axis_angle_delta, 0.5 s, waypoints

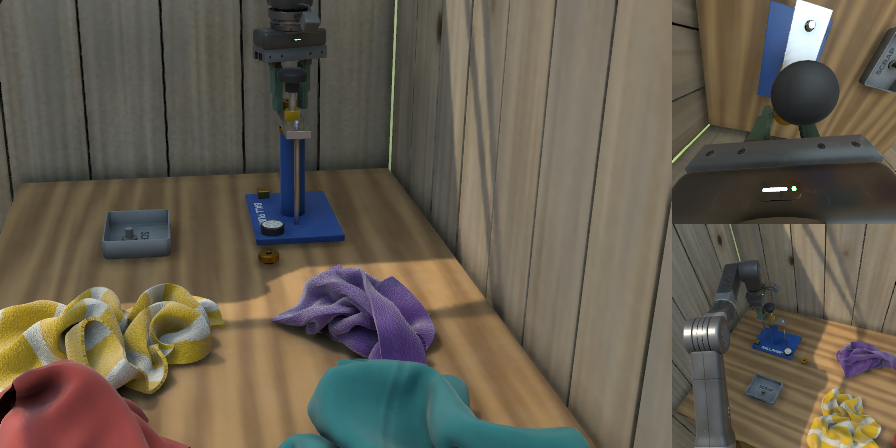R 718 217 190, 0 0 -100, -94 -34 0, 34. Base. Camera 550 -1298 575, 15 92 -37, 99 -16 2

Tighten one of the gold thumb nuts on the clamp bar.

position: -0.1 0.0 0.0; rotation: 0.00 0.01 1.00 28.9; gripper: 2.4
base: 0.0 0.0 0.0
